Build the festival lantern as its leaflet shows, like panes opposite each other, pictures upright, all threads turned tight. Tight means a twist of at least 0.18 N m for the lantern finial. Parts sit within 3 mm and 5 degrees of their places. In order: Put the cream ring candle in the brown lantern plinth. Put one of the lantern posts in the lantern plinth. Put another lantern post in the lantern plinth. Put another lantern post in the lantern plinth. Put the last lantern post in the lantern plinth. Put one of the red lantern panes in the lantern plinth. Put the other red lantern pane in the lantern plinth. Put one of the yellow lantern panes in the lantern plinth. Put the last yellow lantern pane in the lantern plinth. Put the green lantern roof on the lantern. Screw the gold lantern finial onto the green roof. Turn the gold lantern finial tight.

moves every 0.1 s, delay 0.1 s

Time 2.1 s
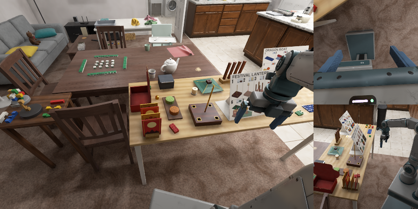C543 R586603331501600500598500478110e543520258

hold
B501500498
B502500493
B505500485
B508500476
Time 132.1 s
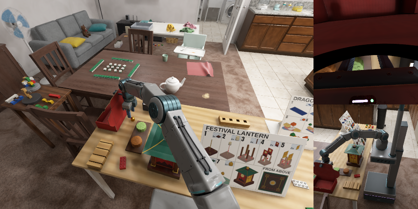C543 R455673408500600500523500597050e504590340

hold
hold
hold
R501508504
R501518508
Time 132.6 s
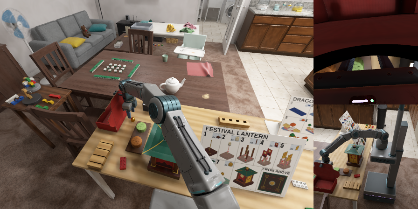C543 R455673408500600500523500597050e503591340

R500526509
R500527508
R500526504
R500524502
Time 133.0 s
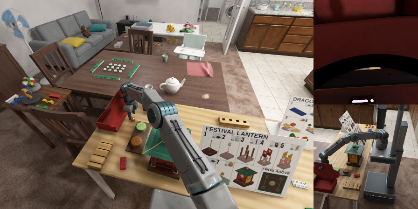C543 R455684412500600500523500597050e501602342

R500520501
R500515500
R500508500
hold
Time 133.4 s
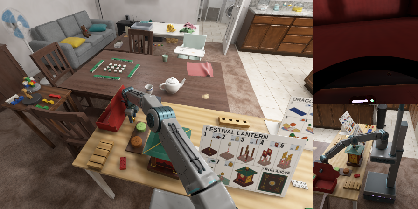C543 R455692412500600500523500597050e501607342

hold
hold
R500500500500500500460
R500500500500500500460
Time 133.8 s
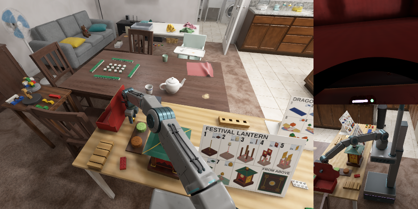C543 R454692412500600500523500597030e501607342

R500500500500500500470
hold
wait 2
R504487499
R508472496500498500500
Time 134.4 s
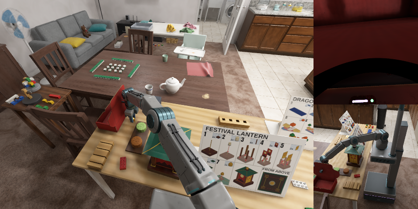C543 R455690412500600500523500597029e501605342

R510456490501492500500
R509450481500484500500
R509444474500477500500
R509443468500472500500
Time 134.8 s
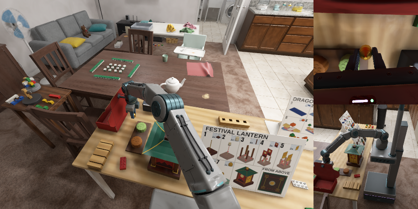C543 R459671405500600501503499600029e508582339

R512443464500470500500
R517446462499470500500
R523450460499470500500
R528454459500470500500
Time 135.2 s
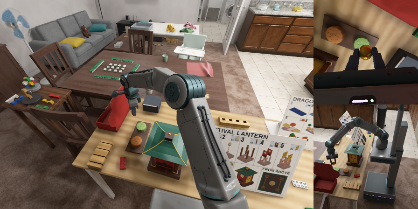C543 R466649390500600501462499592029e520557328

R533459457500471500500
R537463457500472500500
R539466457499472500500
R540468456499472499500
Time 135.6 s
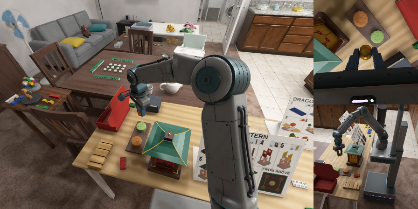C543 R480633372499600501428499570029e535539312

R541470456499471499500
R542472456500469500500
R542474457500467500500
R541478457499467500500
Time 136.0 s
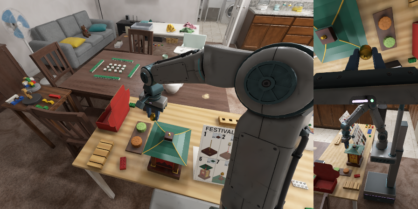C543 R498622354500600501406499533029e543526288

R538484460499467500500
R534492465499469500500
R522506477499479500500
R509518490500490500500
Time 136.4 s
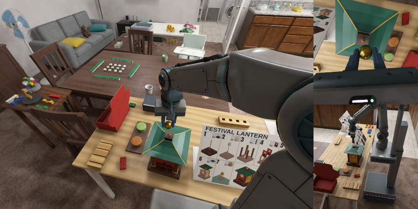C543 R511619340500600501400500493029e539521267

R503516499
hold
hold
hold
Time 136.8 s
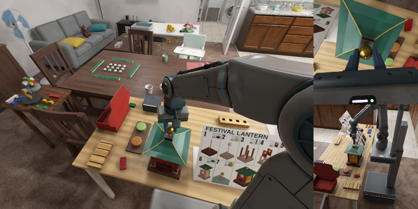C543 R512623339500600501400500491029e540521268

hold
hold
R499505501499500500500
R498510502
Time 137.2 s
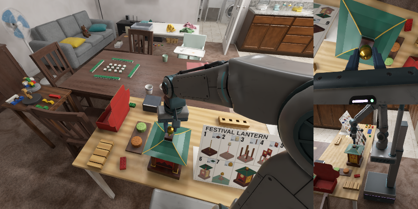C543 R512624340500600500400500491029e540521269

R499512502
R500509500
R500508499
R500507500
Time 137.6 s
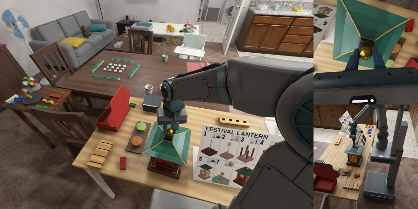C543 R511628340500600500400500491029e542522273

R500505500
hold
hold
R500500501500513500500
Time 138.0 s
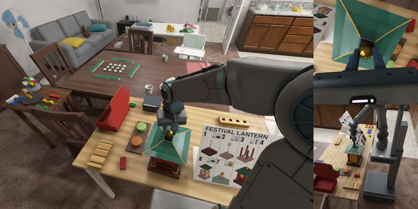C543 R511629340500600500400500490029e543522274

R500500501500527500500
R500500501500542500500
R500500501500554499500
R500500501499561499500
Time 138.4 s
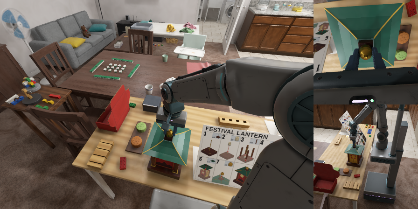C543 R511629340500600500410500544029e542522273

R500500501499562499500
R500500501500561499500
R500500501500561499500
R500500501499562499500
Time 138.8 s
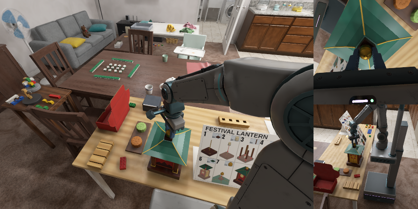C543 R512629340500600500476500597029e541522273

R500500501499562499500
R500500501499562499500
R500500501500562499500
R500501501500562499500
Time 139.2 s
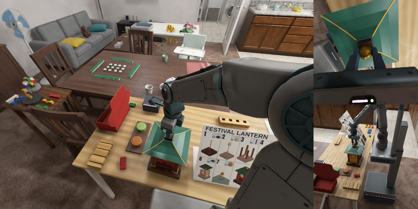C543 R512629339500600500560500580029e540522272

R500500501500562500500
R500501501500562500500
R500501501500562499500
R500501502499562499500
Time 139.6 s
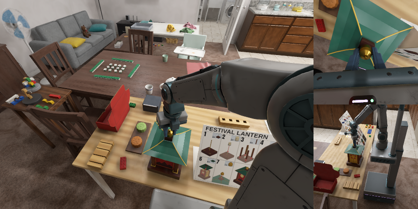C543 R511629339500600500600500505029e539522272

R500501502499562499500
R500501502500562499500
R500501502500562499500
R500501502500562499500
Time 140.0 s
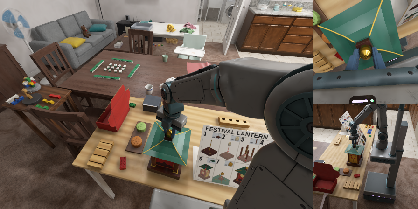C543 R511629339500600499567500426029e539522272

R500501501500562499500
R500501501500562499500
R500501501499561499500
R501501501499561499500
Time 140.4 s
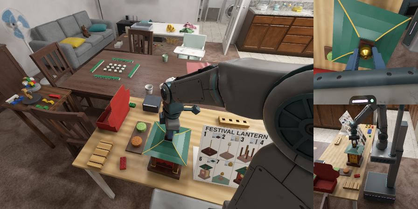C543 R511629339500600500485500401029e538522272

R501501501499559499500
R501501501499550499500
R500500501500536500500
R500500501500520500500
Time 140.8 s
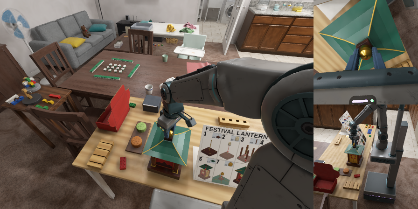C543 R511629340500600500425500434029e538522272

hold
hold
hold
R500501501500500500516
hold
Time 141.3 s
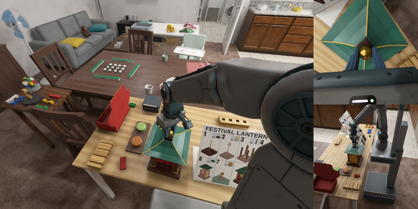C543 R511629340500600500420500439029e538522272

hold
hold
R500499499500493500500
R501499499500481500500
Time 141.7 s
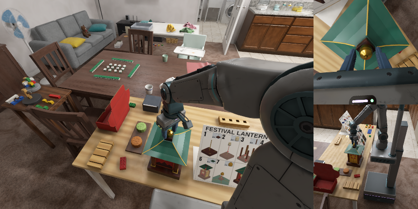C543 R511629340500600500421500439045e538522272

R501498499500466500500
R501498500500451501500
R500498500500442501500
R500499500500439501500
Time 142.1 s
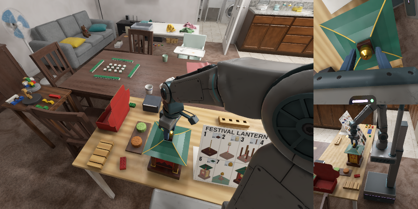C543 R511629340500600499465499406045e538522272

R500499500501438501500
R500499500501438501500
R500500500500438501500
R500500500500438500500
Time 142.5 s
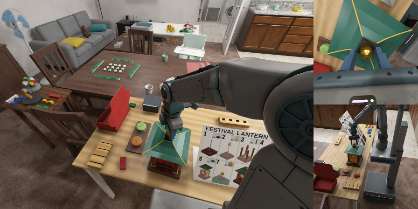C543 R511628340500600500550500413045e538522272

R501500500500438500500
R501500499500438501500e504499502
R500500500500438501500
R500500501501438501500
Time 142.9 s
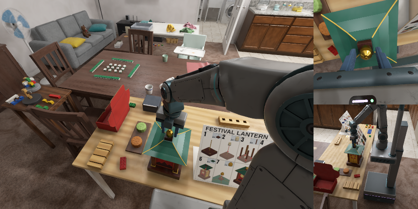C543 R512629340500600499599500485045e539522273

R499500500501438501500
R500500499500439501500
R501500500500438500500
R501500501501438500500
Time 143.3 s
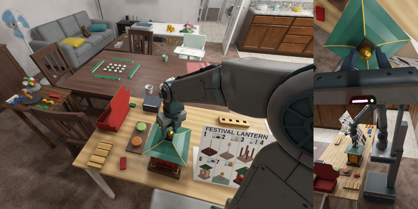C543 R511629340500600499575501567045e540522273

R500499500501438501500
R500499499500438501500
R500500500500438501500
R500500500501438501500
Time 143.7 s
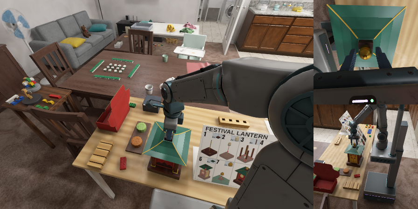C543 R512629340500600499495501600045e540522273

R500500500501439501500
R500501500501439500500
R500502500500438500500
R500501500500438501500
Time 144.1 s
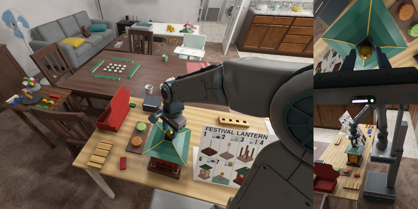C543 R511629340500600500420500559045e541522273

R500501500501445501500
R501501500501457501500
R500501500500472500460
R500500500500487500460
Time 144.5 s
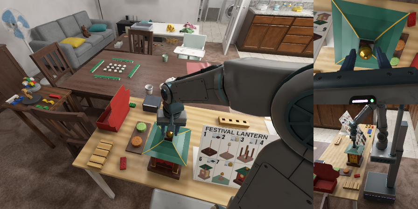C543 R511630340500600500400500492042e542522274

R500500500500497500471
hold
R500500500500507500500
R500500500500518500500
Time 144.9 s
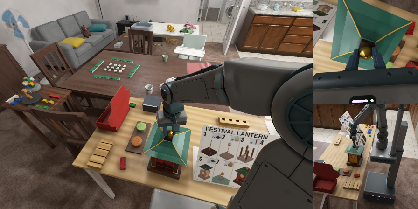C543 R511630340500600500401500486029e542522274

R500500500500534500500
R500500500500549500500
R500500500499557499500
R500500500499560499500
